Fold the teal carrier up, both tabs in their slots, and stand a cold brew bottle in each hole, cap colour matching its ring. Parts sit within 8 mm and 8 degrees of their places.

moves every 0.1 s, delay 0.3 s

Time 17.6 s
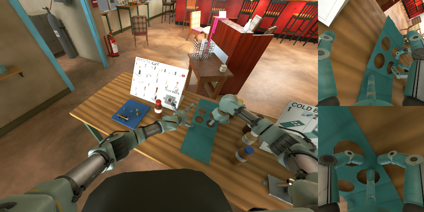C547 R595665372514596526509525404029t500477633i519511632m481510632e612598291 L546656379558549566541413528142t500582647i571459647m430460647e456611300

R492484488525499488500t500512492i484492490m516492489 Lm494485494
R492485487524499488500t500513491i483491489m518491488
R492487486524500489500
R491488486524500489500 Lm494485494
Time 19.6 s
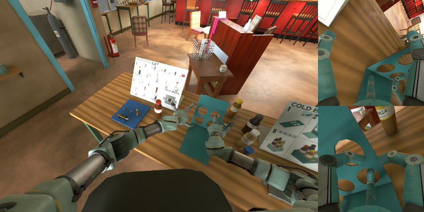C547 R589652362542535584532581450028t500477633i520511632m482510633e615613268 L546656380558548566540413529142t500582647i571459647m429459646e456611300

R498484502483506517500t500490504i513508509m486508508 L497504498m495485494
R497475506485509518500t500488507i511507508m488508508 L497500498
R499471512486511519500t500493506 L497494498
R502468522486512518500t500495504m497502502 L497488498m495486495e499499500
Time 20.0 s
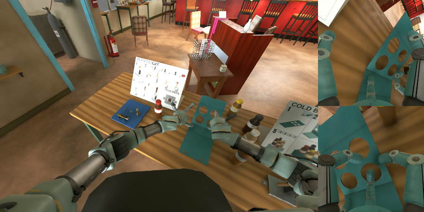C547 R591653366535562570519569430040t500471633i524514633m477513633e618605274 L546656379558548566540413529142t500582647i571459647m429459646e457611300

R503467530486512518500t500498502 L496484496e494500500
R505467536486513517500t500499501 L490481481502502499500m498491497e478508495
R505468538486513517500 L482479465503503496500m501502501e461518487
R506470537486514516500t500502499 L474484450503505493500m504510504e448527476
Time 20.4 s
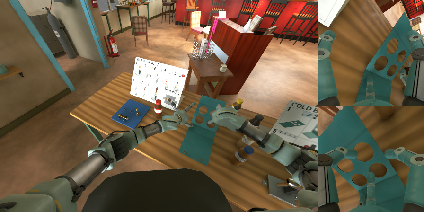C547 R591647369529576558500560420061t500462640i534519640m467519641e617601280 L546654379557549566541413528142t500582647i571459647m427452644e456611300

R505473534486514516500t500501499 L470491441504506491500m505512505
R504478527485515515500 L468501436504507490500m503510503
R503483520486514513500t500499500 L470507438504507491500
R501489512489510509500 L478507454502505493500
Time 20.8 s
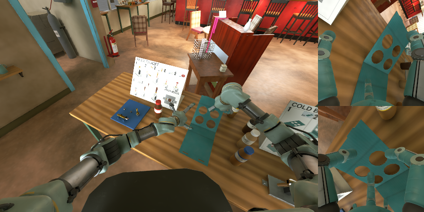C547 R593637381520590539476543413061t500462641i534519641m466519641e609593296 L541649368561545565539411525142t500582647i571459647m427451644e441619293

R500494505494506505500 L488504473
L495501488
hold
hold
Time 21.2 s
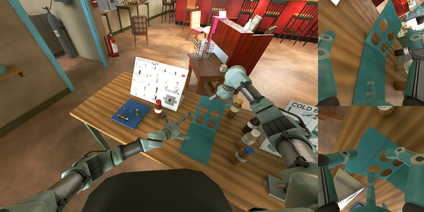C547 R594633387512596524460527412062t500461640i534519641m466519641e604588305 L533650352568538563533408520142t500582647i571459647m429459646e431626283

hold
hold
hold
hold
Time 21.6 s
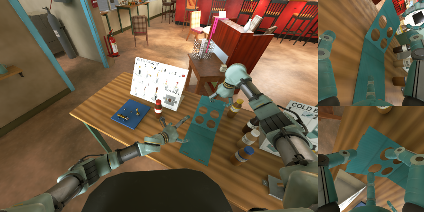C547 R594633388511597522457524413062t500461640i534519641m466519641e602587307 L532651350569536562531407519142t500582647i571459647m429459646e428627281

L499499500
hold
hold
hold
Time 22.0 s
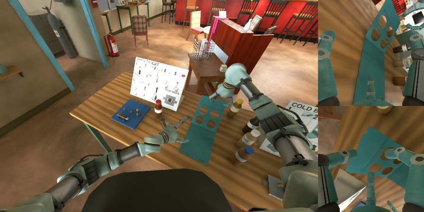C547 R594633388511597522457524413062t500461640i534519641m466519641e602587307 L532651350569536562531407519142t500582647i571459647m429459646e428627281

R504505503497501502500 L499502498501501500500
R508513508494501504500 L499505498501502500500
R511519512491502505500 L499508498
R511522513491502505500 L499509499501502500500
R509522510493501504500 L499510499500502500500
